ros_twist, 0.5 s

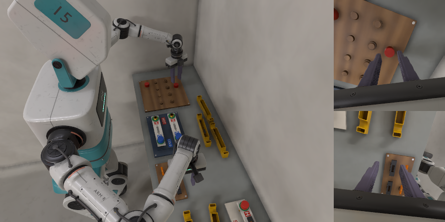R 428 -217 108, 0 0 -100, -99 -12 0, 53. L 485 492 61, -1 -1 -100, 83 56 -1, 42. Base. Camera 325 -643 991, 6 68 -73, 99 -10 -2

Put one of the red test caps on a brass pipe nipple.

right_twist: {linear: {x: 0.000, y: 0.000, z: 0.000}, angular: {x: 0.00, y: 0.00, z: 0.00}}
right_gripper: {position: 0.053}
left_twist: {linear: {x: -0.001, y: 0.002, z: -0.015}, angular: {x: 0.00, y: -0.01, z: 0.02}}
left_gripper: {position: 0.042}
cmd_vel: {linear: {x: 0.000, y: 0.000}, angular: {z: 0.000}}
